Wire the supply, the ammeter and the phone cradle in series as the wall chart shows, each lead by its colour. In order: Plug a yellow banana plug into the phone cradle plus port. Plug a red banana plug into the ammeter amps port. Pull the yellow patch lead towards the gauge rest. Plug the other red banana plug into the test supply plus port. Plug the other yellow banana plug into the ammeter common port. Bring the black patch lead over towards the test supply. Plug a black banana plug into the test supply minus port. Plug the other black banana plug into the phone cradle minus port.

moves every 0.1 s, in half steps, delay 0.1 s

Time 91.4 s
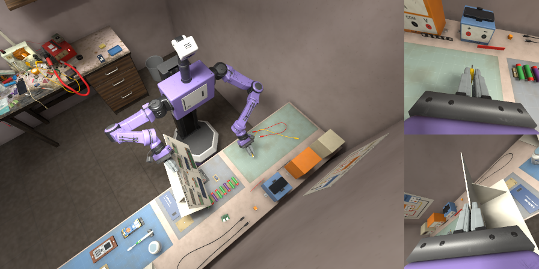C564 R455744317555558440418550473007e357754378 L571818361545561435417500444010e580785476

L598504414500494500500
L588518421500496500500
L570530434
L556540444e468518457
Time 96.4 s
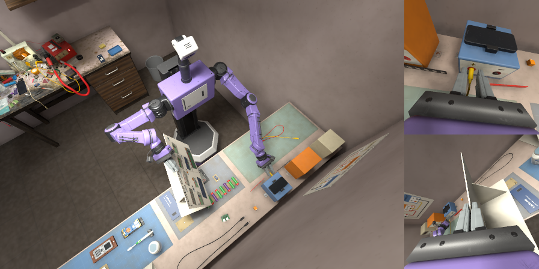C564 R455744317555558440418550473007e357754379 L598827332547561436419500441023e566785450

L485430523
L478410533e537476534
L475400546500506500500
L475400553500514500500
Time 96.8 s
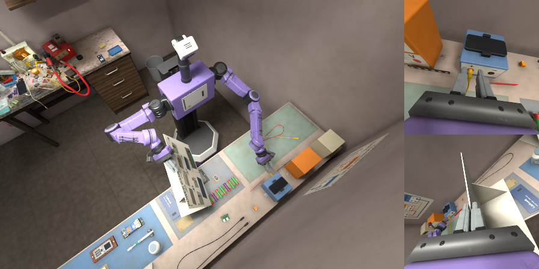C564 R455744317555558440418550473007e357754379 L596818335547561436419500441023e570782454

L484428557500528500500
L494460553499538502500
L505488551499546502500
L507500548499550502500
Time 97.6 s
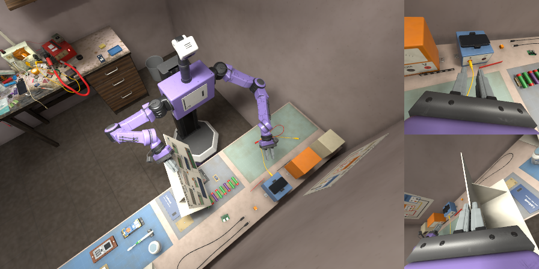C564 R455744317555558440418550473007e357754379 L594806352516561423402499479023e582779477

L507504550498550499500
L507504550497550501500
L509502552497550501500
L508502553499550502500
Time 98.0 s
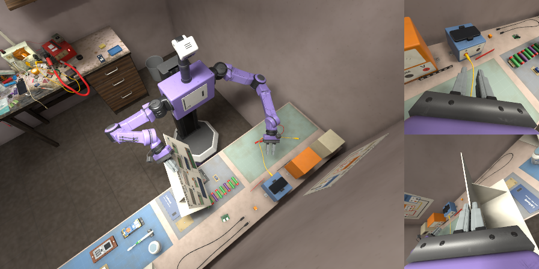C564 R455744318555558440418550473007e357754378 L595807360495561421400500506023e584778486

L507502555499550502500
L505504554499550502500
L505504554497550501500
L505504554498550499500
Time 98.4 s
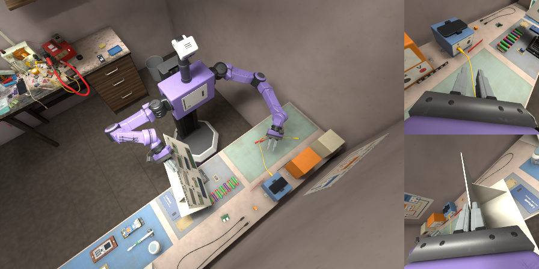C564 R455744318555558440418550473007e357754378 L596807368474560425405499532023e585778490

L507504555498550499500
L507502558498550499500
L507504558499550502500
L507504558499552502500
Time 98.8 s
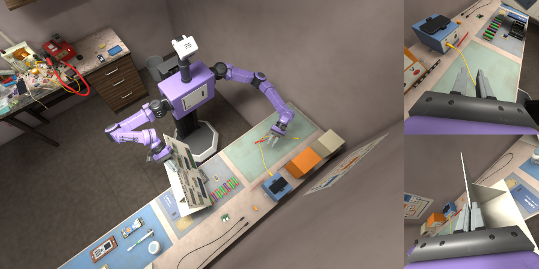C564 R455744318555558440418550473007e357754378 L597808377454560434418500557023e585777489

L509504559499552502500
L509504559500550500500
L509504559500550500500
L509506559500548500500
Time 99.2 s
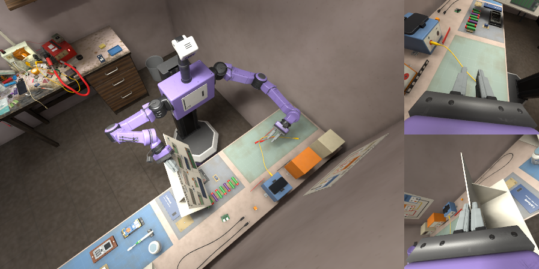C564 R455744317555558440418550473007e357754378 L599809387438559449436499577023e585774485

L510522554498546499500
L510542550498542499500
L507568536500530500500
L504582519
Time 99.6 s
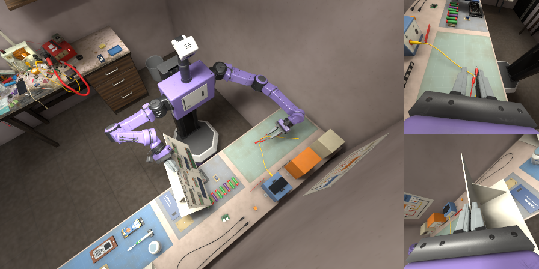C564 R455744318555558440418550473007e357754378 L600813395427559465457500590023e585771477

L502582508
L499570504
L499544502
L499524502
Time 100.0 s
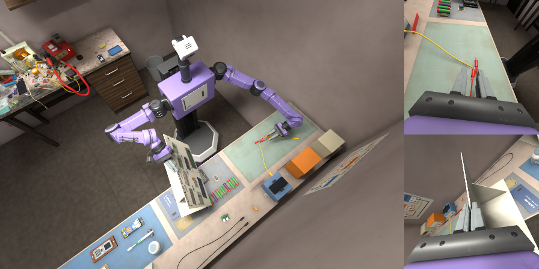C564 R455744317555558440418550473007e357754378 L601825397425558469462500592023e581774470

hold
hold
hold
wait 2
L500510500500494500500
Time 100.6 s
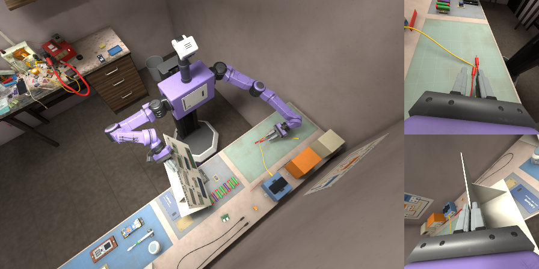C564 R455744318555558440418550473007e357754378 L601827397425559469461500592023e581776468

L500522500500486500500
L500534500500480500500
L502540501500476500500
L503542499498478499500
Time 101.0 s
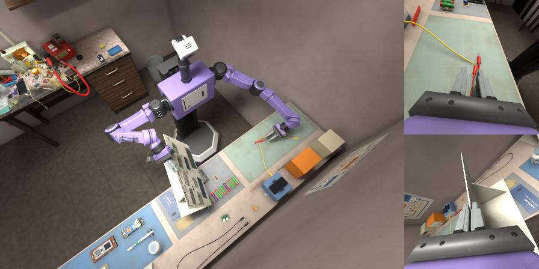C564 R455744317555558440418550473007e357754378 L600831397427559464455500589023e581777472

L502540497498482499500
L505530489500486500500
L508516481500486500500
L510506473500486500500
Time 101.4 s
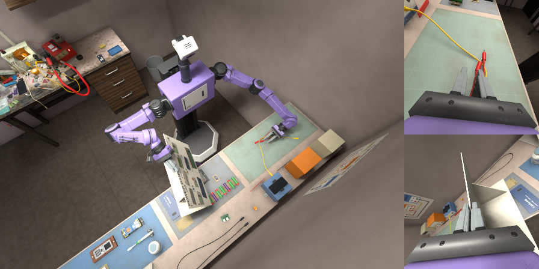C564 R455744318555558440418550473007e357754378 L601836396431559457447500584024e582781477

L511504469500484500500
L512504467500484500500
L513502470500484500500
L508488481
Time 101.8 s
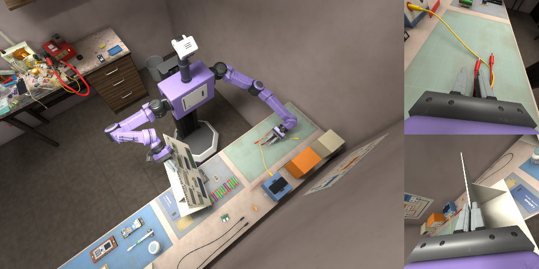C564 R455744318555558440418550473007e357754378 L603836391435558451440499580024e581782475

L502470494499498497500
L492460509499508497500
L483456522498518499500
L476466529500524500500
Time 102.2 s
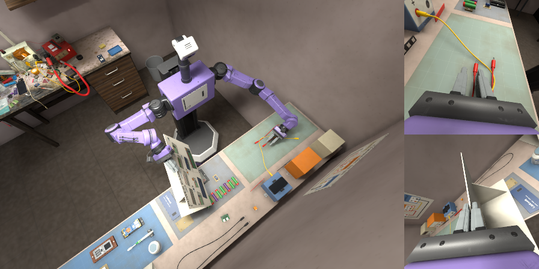C564 R455744317555558440418550473007e357754378 L603832390436559451439500579023e582781477

L472472532500528500500
L471478533500530500500
L471480533500532500500
L475482531500528500500
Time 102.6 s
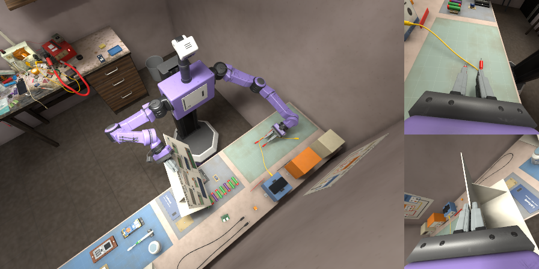C564 R455744317555558440418550473007e357754378 L598828395430559461451500587023e583778479

L478486526502524501500
L486492517
hold
L498498503499504502500
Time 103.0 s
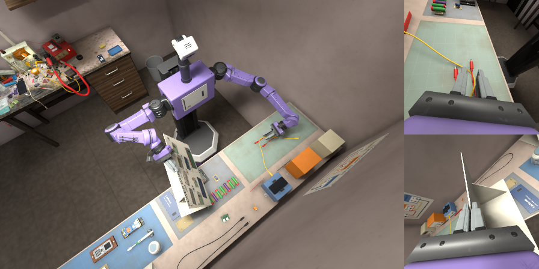C564 R455744318555558440418550473007e357754378 L595826399425559470462500593023e584776479

hold
hold
L500500500500500500500
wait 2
L484508495
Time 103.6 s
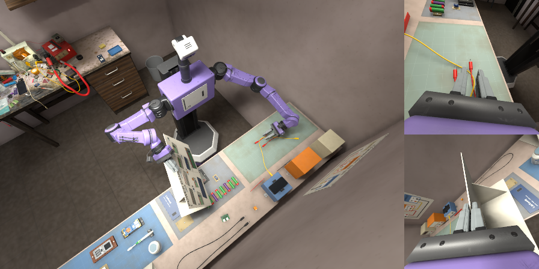C564 R455744318555558440418550473007e357754378 L595826399425559470463500593023e584776478

L469518489
L452528482500498500500
L446534481e493530517
L450538481
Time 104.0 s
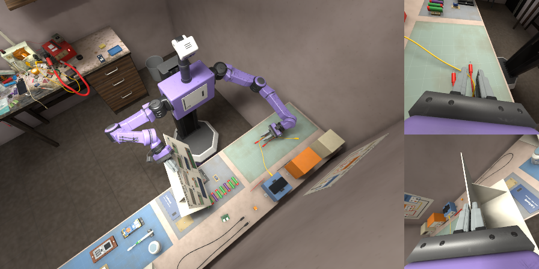C564 R455744318555558440418550473007e357754378 L591828398425559470463500593023e583778480

L459538485
L473536490
L483532493
L489522498
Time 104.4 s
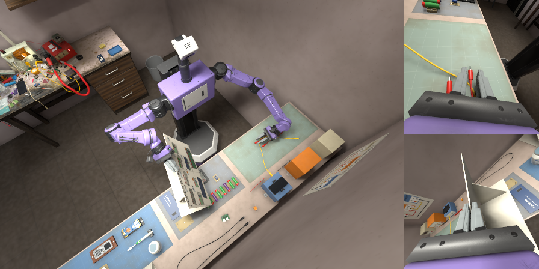C564 R455744318555558440418550473007e357754379 L584835395425559470463500593023e582782481

L496512499
hold
hold
hold
L500500500500500500477
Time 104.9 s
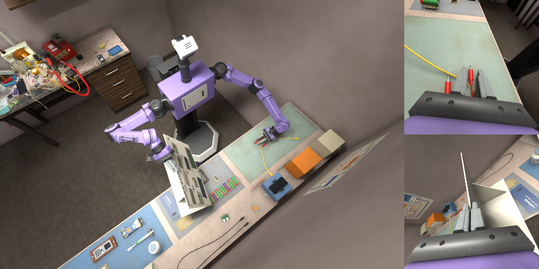C564 R455744318555558440418550473007e357754379 L583837394425559470462500593023e582783480

hold
hold
hold
hold
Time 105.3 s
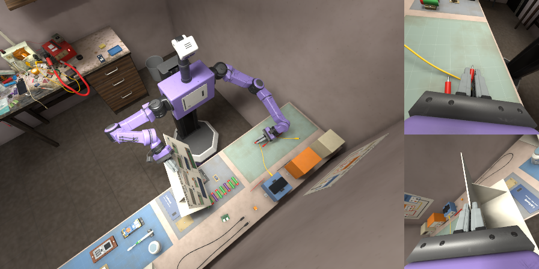C564 R455744318555558440418550473007e357754379 L583837394425559470462500593011e582783480

hold
L500476500
L500454500
L500428500
L502416501500498500500
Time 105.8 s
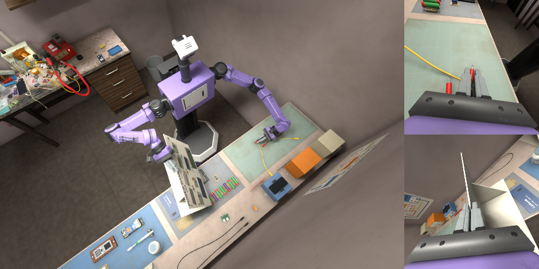C564 R455744317555558440418550473007e357754379 L583833394425559470462500593010e582782481

L507410500500492500500
L517414497500482500500
L529438493500470500500
L538466489499460502500
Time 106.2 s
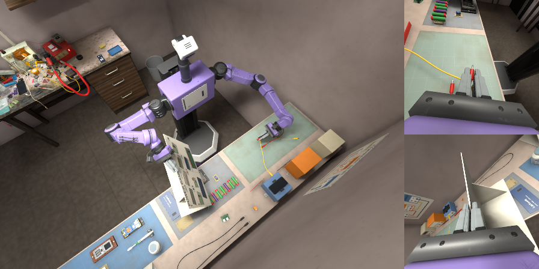C564 R455744317555558440418550473007e357754379 L584819394427559466457500590010e584778485

L545488487499454502500
L549498487499450502500
L549498487500450500500
L551498488500450500500
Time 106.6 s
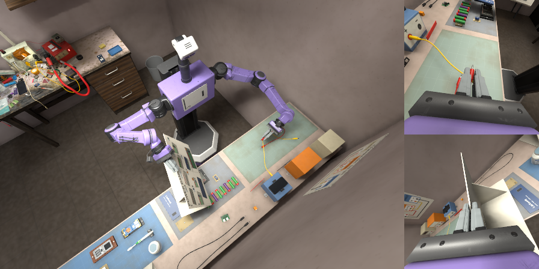C564 R455744318555558440418550473007e357754379 L592817392437559449437500577010e585777492

L550498490498450499500
L550500490498450499500
L550500490498450499500
L552500491500450500500e496504536
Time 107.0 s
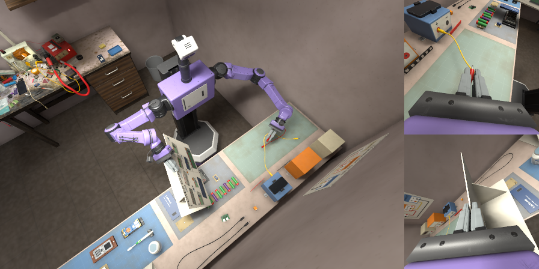C564 R455744318555558440418550473007e357754379 L600817390454559434418500557010e585778499

L553500489500450500500
L553502492500450500500
L553500492500450500500
L553500492500448500500
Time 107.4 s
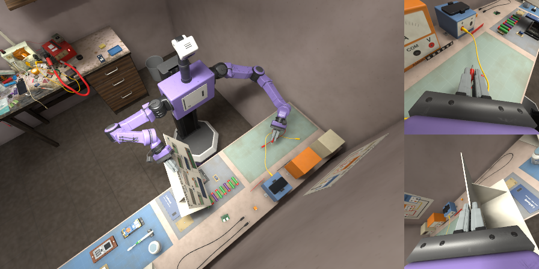C564 R455744317555558440418550473007e357754379 L608817388474559424405500532010e584778504

L552500494500448500500
L552500494500450500500
L553498496500450500500
L553498496500450500500
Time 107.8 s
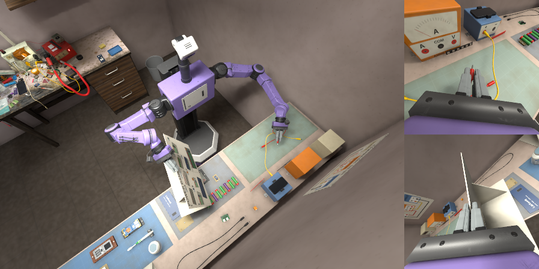C564 R455744318555558440418550473007e357754379 L616817387496559419400500505010e584776508

L553500496500450500500
L553498496498450499500
L553500496500450500500
L552498498500450500500
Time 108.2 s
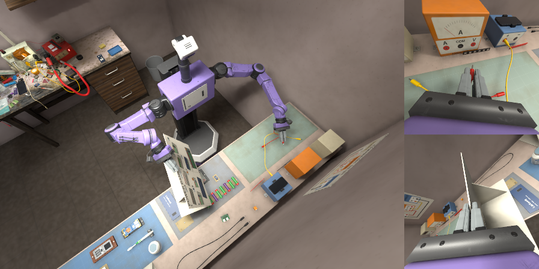C564 R455744318555558440418550473007e357754379 L625817387518559421402500478010e584775508

L552500498500448500500e499516480
L553500496498450499500
L556512484498454499500
L561526473498462499500
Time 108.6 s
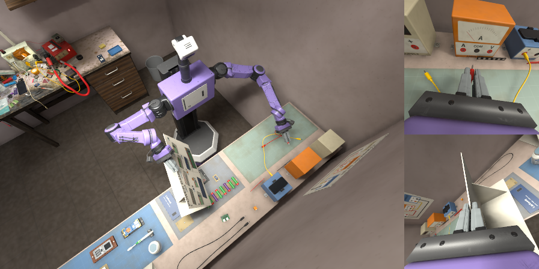C564 R455744318555558440418550473007e357754379 L633817386538559429412500452010e585776505

L555540460500476500500
L548546453500486500500
L538544453
L529536459
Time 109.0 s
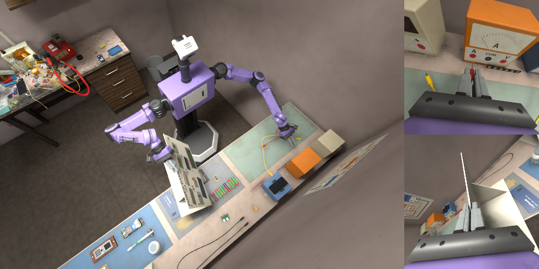C564 R455744317555558440418550473007e357754379 L642823380548559435419500441010e584781495

L519524474
hold
hold
hold
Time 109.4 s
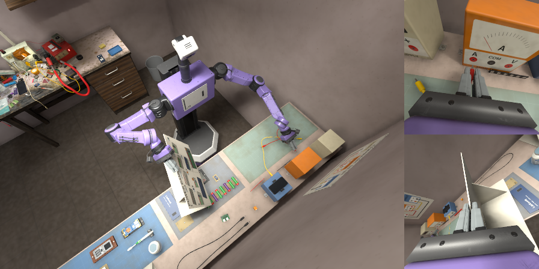C564 R455744317555558440418550473007e357754379 L645827376548559435420500440010e583783487

L500500500
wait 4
L507498493
L513498484
L516498479
